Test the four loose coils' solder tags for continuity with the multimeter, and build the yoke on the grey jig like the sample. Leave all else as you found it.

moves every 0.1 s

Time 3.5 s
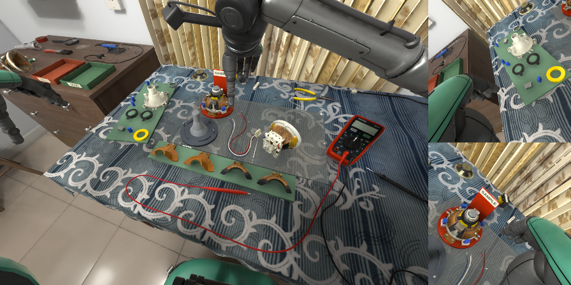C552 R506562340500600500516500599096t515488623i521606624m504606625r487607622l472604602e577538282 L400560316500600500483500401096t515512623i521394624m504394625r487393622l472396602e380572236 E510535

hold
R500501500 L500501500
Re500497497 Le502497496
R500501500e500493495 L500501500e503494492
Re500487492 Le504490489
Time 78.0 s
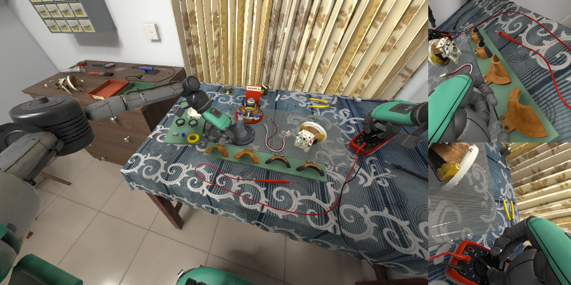C547 R617598344537591520464494593016t515531624i524563626m506562625r490540566l479539559e619530232 L495614352499600491407502537024t516480607i517426608m506457574r490460566l479461560e420549310 E518536

R507516503505510502500
R506514503502506501500
R505511502
R503506502
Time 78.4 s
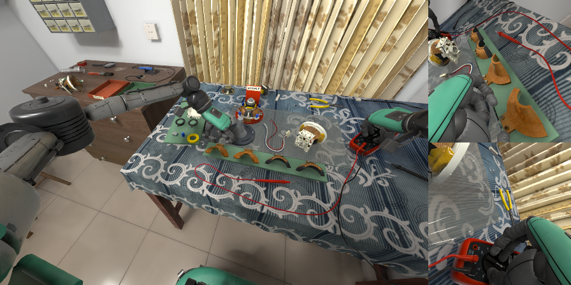C547 R619603345536591520474489596015t515531624i524562626m506562625r490540566l479539559e619533234 L495614352499600491407502537024t516480607i517426608m506457574r490460566l479461560e420549309 E518536

Ri500501500m501501500
R502504500500500500500
hold
R502504499i500502500m500502500
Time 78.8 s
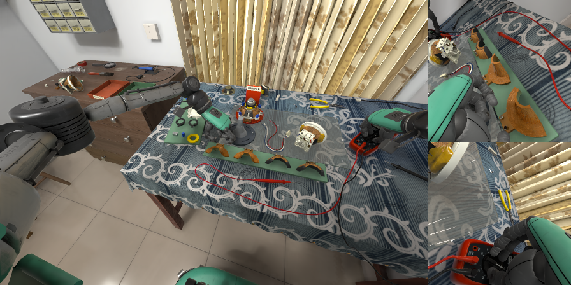C547 R619604346536591521474488596015t515531624i523561625m507562625r490540566l479539559e619533234 L495614352499600492407502537024t516480607i517426608m506457574r490460566l479461560e420549310 E518536

Rt500502500i500499500m500499500
R501502499t500504500i500497500m500496500
R501500498t500504500
R501500498t500499500i500496500m500496500
Ri500496500m500496500
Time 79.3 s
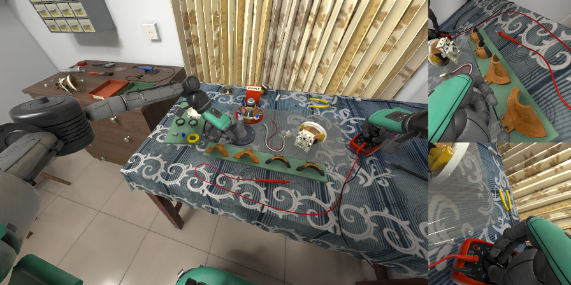C547 R619603345536591521474489596009t515534624i524559625m507558625r490540566l479539559e619533233 L495614352499600491407502537024t516480607i517426608m506457574r490460566l479461560e420549309 E518536

Ri500496500m500501500
Rt501508498i499497499m499497499
Rt503527490i498489495m499489494r500501498l500500498
R500501499499499500500t503524491m499489495r500500497
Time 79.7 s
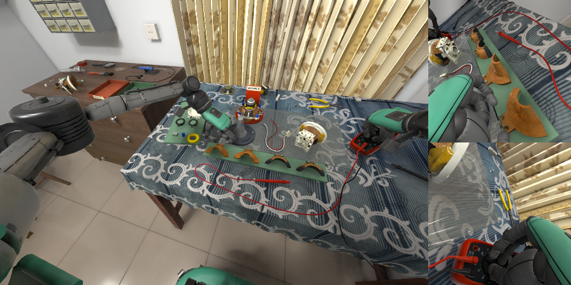C547 R619603345537591520474489596000t516541622i523555624m506555624r490540565l479540559e619533233 L495614352499600491407502537024t516480607i517426608m506457574r490460566l479461560e420549309 E518536

R500501500498496499500t501511496i499493497m500494497r500500497l500500497
R500503500497492498500i499496499m500495498r500500497
R501503499494487497500t501508497r500501498l500501498
R501503499493484496500t501510496i499495498m499494498
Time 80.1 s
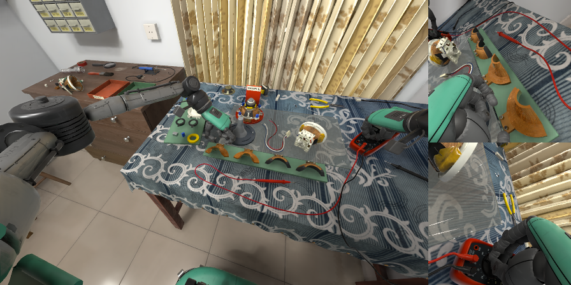C547 R619603345537591521464493593000t516544621i523554624m506554623r490540562l478540556e619532235 L495614352499600492407502537024t516480607i517426608m506457574r490460566l479461560e420549310 E518536

R501503499493485497500t501511495i499494497m499494497r500501499
R501503499495489498500t502512495m499494497
R501503500497494499500m500493497l501500499
Rt502510496i499496499m500494498r500500499
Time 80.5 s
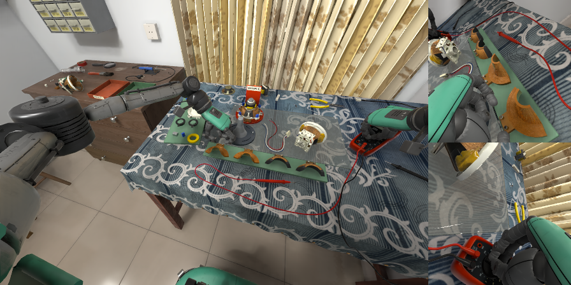C547 R619603345536591520450501587000t515544621i523553623m506553623r490541561l478541555e618532236 L495614352499600491407502537024t516480607i517426608m506457574r490460566l479461560e420549310 E518536

Rt502511495i498495498m500494497
Rt502512494i498494498
Rt502513494m499493497
R501502499t502511495i499495498m499494497
Rt501502499i500501500m500501499r500500502l500500502
R501500500t500491502i501508501m501507501l500500503e499495502
R501499500t500487503i501510502m501509502e499495502
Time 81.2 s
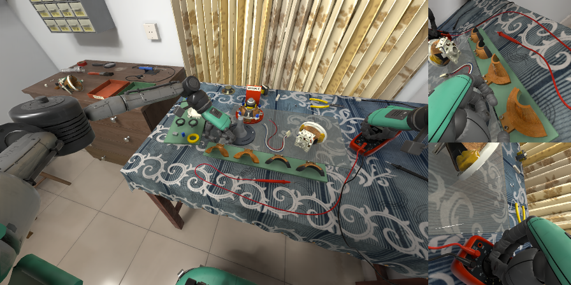C547 R619603345536591520450501587000t515543621i523555624m506555623r490541562l479540556e618532236 L495614352499600491407502537024t516480607i517426608m506457574r490460566l479461560e420549309 E518536

R499495499t500486503i501510502m500508502r500500502e500495500
R495487498t500493502i501505501r500500502l500500502e502497494
R491479496i500501500r500500502e502492493
R489473494i500499500r500500502l500499501
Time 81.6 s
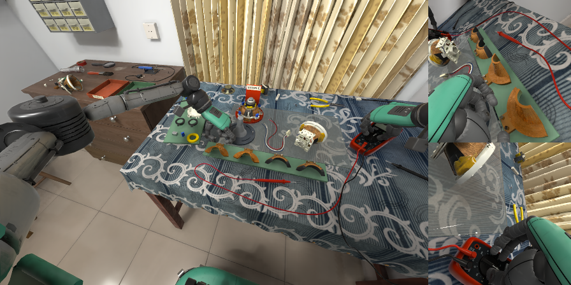C547 R618600344536591520450501586018t515530624i524564626m506563625r490541564l478540558e618529234 L495614352499600491407502537024t516480607i517426608m506457574r490460566l479461560e420549309 E518536

R489473494
R490478495l500499501
R494485497r500499501
Rl501500501
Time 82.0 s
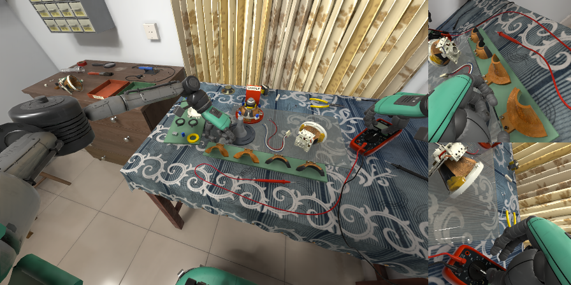C547 R614590342537591520450501586017t515530625i524563626m506563625r490541566l478539559e619526231 L495614352499600491407502537024t516480607i517426608m506457574r490460566l479461560e420549309 E518536

hold
hold
L500505499
L500510499500501500500
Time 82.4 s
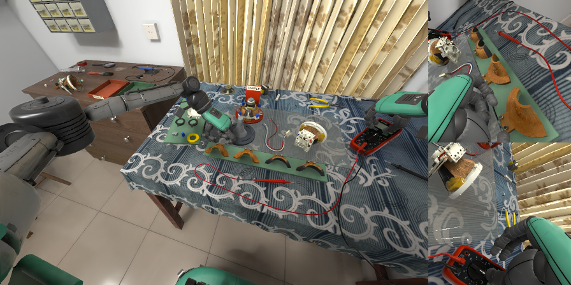C547 R614590342537591520450501586017t515530625i524563626m506563625r490540566l479539560e619526231 L495615352499600491407502537024t516480607i517426608m506457574r490460566l479461560e420550309 E518536

L500514499
L500513499
L500511499
L500509500501500500500
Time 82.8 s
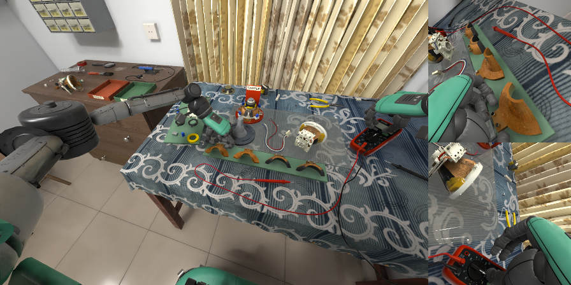C547 R614590342537591520450501586017t515530625i524563626m506563625r490540566l479539560e619526231 L495620352499600491408502538024t516480607i517426608m506457574r490460566l479461560e421552309 E518536

L500505500
hold
hold
Lt500498500i500503500
Lt500496500i500505500
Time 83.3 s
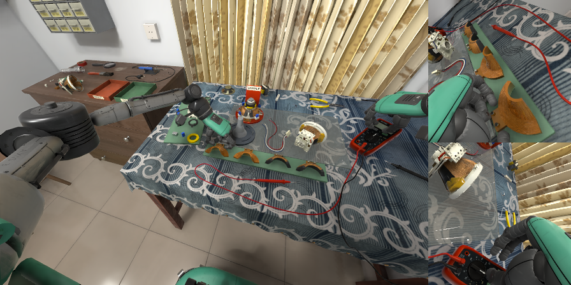C547 R614590342537591520450501586017t515530625i524563626m506563625r490540566l479539560e619526231 L495620352499600492408502538023t516480606i517427608m506457574r490460566l479461560e421552309 E518536

Li500505500
Li501505500
Lt501497500i501505500
Li501505500
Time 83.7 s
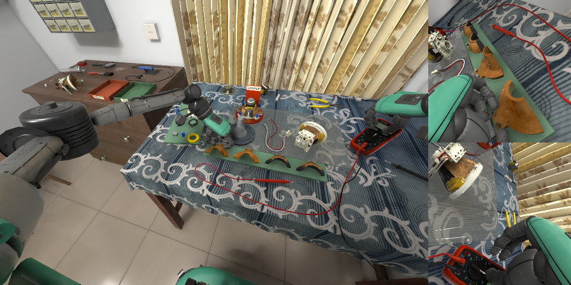C547 R614590342537591520450501586017t515530625i524563626m506563625r490540566l479539560e619526231 L495620352499600492408502538017t517477606i518434608m506457574r490460566l479461560e421552309 E518536

Lt501497501i500502500
Lt500496499i500504498
Lt501486496i502514493m500500498r500500498l500500498
Lt503477490i505522486m500500497r500500497
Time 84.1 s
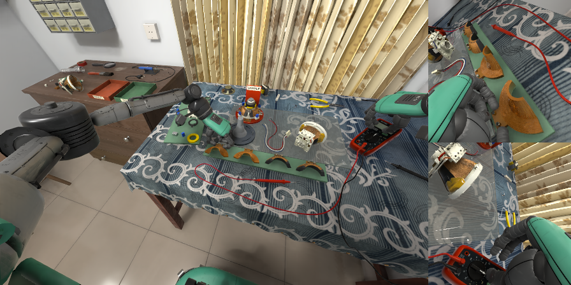C547 R614590342537591520450501586017t515530625i524563626m506563625r490540566l479539560e619526231 L495620352499600492408502538015t517475606i517434607m506457573r490460565l479461559e421552309 E518536

Lt503475488i506524484m500500497l501500497
Lt503473487i506526484m500500497r500500497
Lm500500497r500500497l501499497
Lm500500497
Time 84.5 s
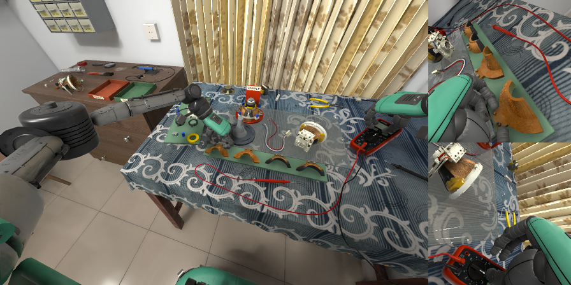C547 R614590342537591520450501586017t515530625i524563626m506563625r490540566l479539560e619526231 L495620352499600493408502538014t517474607i517434608m506457569r491460562l480461556e421552309 E518536

Lm500500497r500500497l500500498
Lm500500497l500500498
Lm500500497r499499497l500500498
L500499499
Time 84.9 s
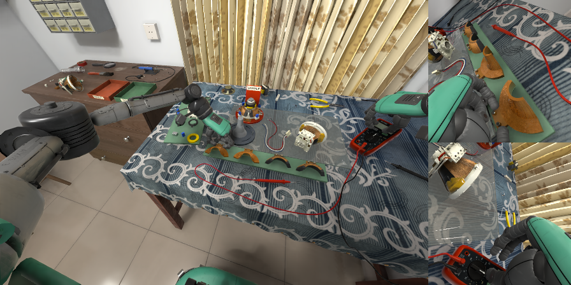C547 R614590342537591520450501586017t515530625i524563626m506563625r490540566l479539560e619526231 L495620352499600493408502538014t517474607i517434608m506457565r490459558l479460553e421552309 E518536

L500495499m500499498l500499499
L500490500
L500486500t503473484r500499499l500499499
hold
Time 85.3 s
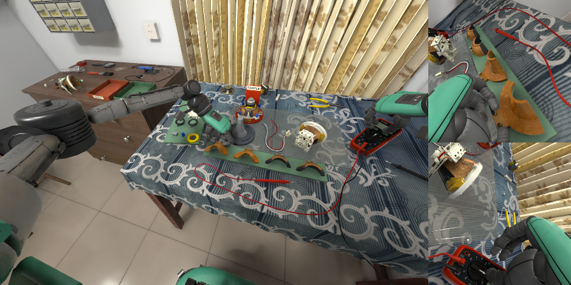C547 R614590342537591520450501586017t515530625i524563626m506563625r490540566l479539560e619526231 L495617352499600492408502538015t517475608i517435608m506456563r490459557l478459552e420551309 E518536

L500495499
Lm500499499r500499499l500499499
hold
hold
L500498498500494500500
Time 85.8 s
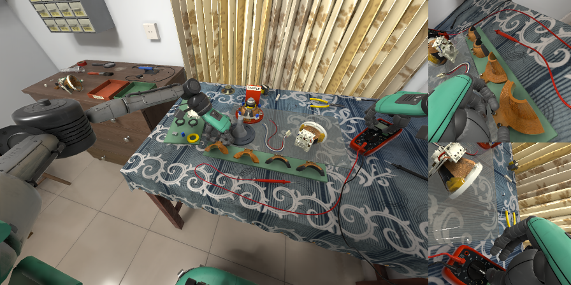C547 R614590342537591520450501586017t515530625i524563626m506563625r490540566l479539560e619526231 L495616352499600492407502538015t517474608i517434608m506455563r490458556l478458551e420551309 E518536

L500496496500488500500
L499495495500483501500e480492494
L499495495500481501500e480490493
L500495495500480501500
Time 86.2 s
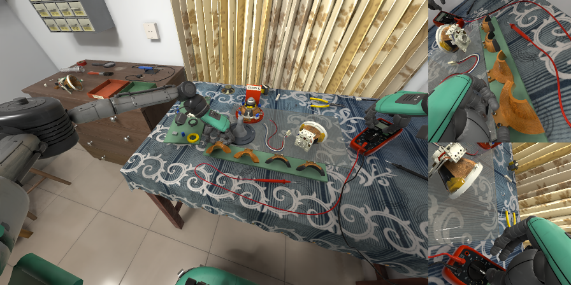C547 R614590342537591520450501586017t515530625i524563626m506563625r490540566l479539560e619526231 L495614350499600492401501515015t517474608i517434608m506455563r490458556l478458551e413548307 E518536

L501494494500480500500
L501495494500480500500
L500494494500480500500
L500494494500480501500
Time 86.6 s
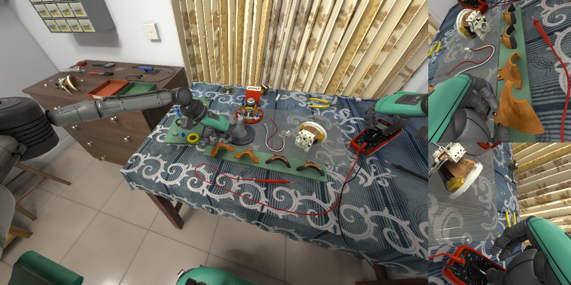C547 R614590342537591520450501586017t515530625i524563626m506563625r490540566l479539560e619526231 L496612348501600492401500487015t517474608i517434608m506455563r490458556l478458551e406546304 E518536

L500494494501480501500
L501495494501480501500
L500495494500480501500t502473482r500499500e492488496
L500495494500479501500
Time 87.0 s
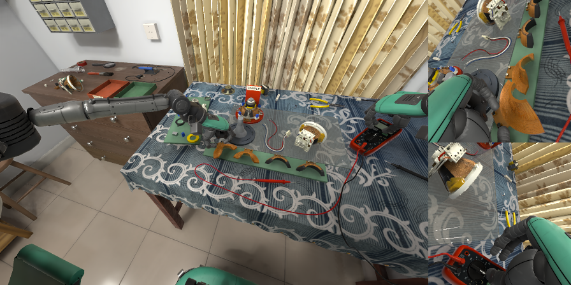C547 R614590342537591520450501586017t515530625i524563626m506563625r490540566l479539560e619526231 L496611345501600493408498461015t517474608i517434608m506455563r490457556l478458551e402542301 E518536

L501494495500479500500
L502494495500480500500
L501495496500480501500
L502496497500480501500
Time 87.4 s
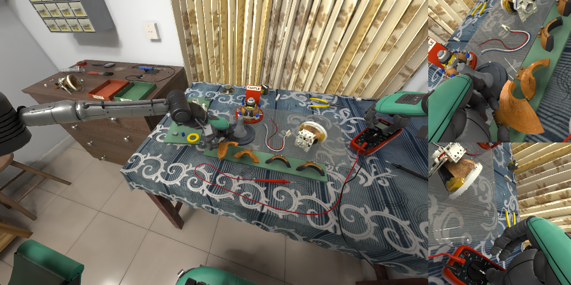C547 R614590342537591520450501586017t515530625i524563626m506563625r490540566l479539560e619526231 L496609344502600494422498437014t517474608i517434608m506455563r490457556l478458551e400539300 E518536

L503496498500479501500
L504496498499480500500
L504496499500480500500
L504497501500480500500e510499507
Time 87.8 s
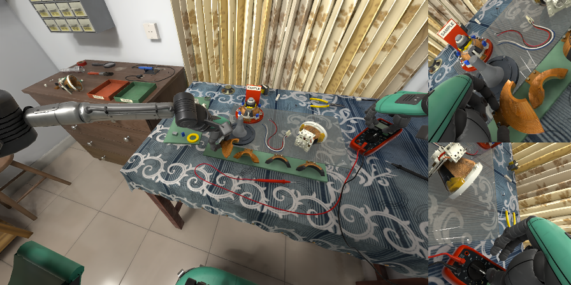C547 R614590342537591520450501586017t515530625i524563626m506563625r490540566l479539560e619526231 L498607343503600495443497418014t517474608i517434609m506455563r490457556l478458551e402540301 E518536

L505497502500479501500
L506498503500480501500
R500499500 L507498503500480501500
L506498503499480501500
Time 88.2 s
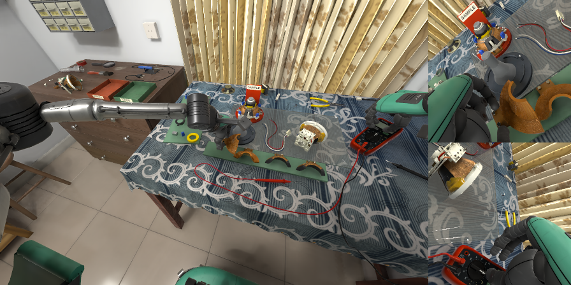C547 R614589342537591520450501586017t515530625i524563626m506563625r490540566l479539560e619526231 L500606344503600495467497406014t517474608i517434609m506455563r490457556l478458551e407540305 E518536

L506498503499480501500
L506498504500480501500
L507498503500480500500e522500509
L506498503500480500500e522499509
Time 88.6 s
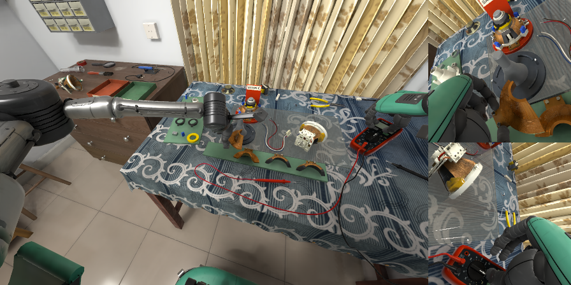C547 R614590342537591520450501586017t515530625i524563626m506563625r490540566l479539560e619526231 L502606346504600496495496400014t517474608i517434609m506455563r490457556l478458551e415541309 E518536

L506499503499480500500e523500508
L505501503499480501500e523503508
L506499504499480501500e523502507
L505501503500480501500
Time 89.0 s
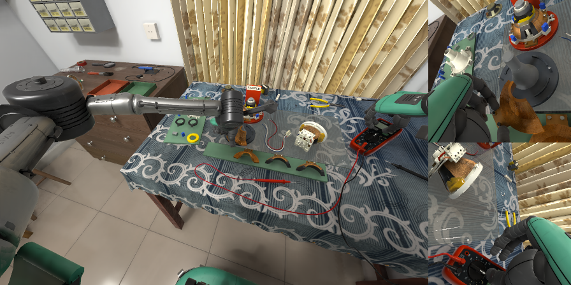C547 R614590342537591520450501586017t515530625i524563626m506563625r490540566l479539560e619526231 L504606348504600496519495402014t517474608i517434609m506455563r490457556l478458551e424541312 E518536

L505501504500480500500
L505503504500480500500
L504503504499480500500
L504503503499480500500
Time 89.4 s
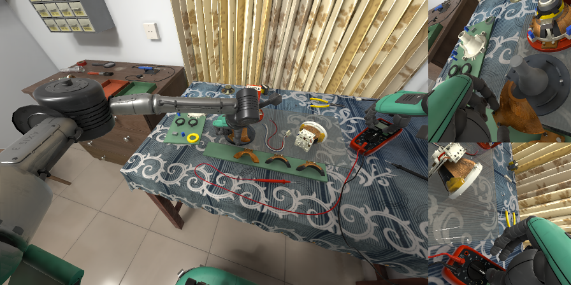C547 R614590342537591520450501586017t515530625i524563626m506563625r490540566l479539560e619526231 L506607349505600496546495411014t517474608i517434609m506455563r490457556l478458551e432544313 E518536

L504504503499480500500
L504505503500480500500t501474481i505527484e522504502
L504504504500480500500e522503501
L504504504500481500500e521504500
